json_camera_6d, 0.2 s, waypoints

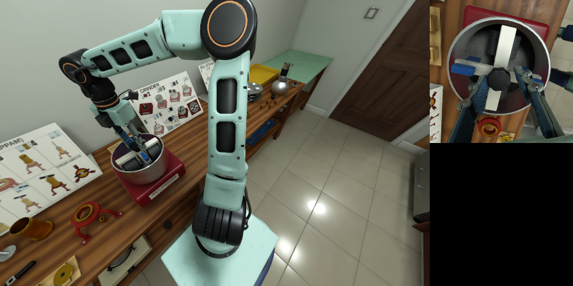R -310 3 555, 1 66 75, 96 20 -19, 48. Base. Camera 672, 0 -66 -75
{"arm": {"position": [-0.310, 0.003, 0.555], "rotation": [0.273, -0.724, 0.634, 0.962, 0.198, -0.188], "gripper": 0.048}, "base": [0.000, 0.000, 0.000]}

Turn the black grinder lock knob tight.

{"arm": {"position": [-0.310, 0.003, 0.555], "rotation": [-0.211, -0.730, 0.650, 0.977, -0.166, 0.131], "gripper": 0.048}, "base": [0.000, 0.000, 0.000]}
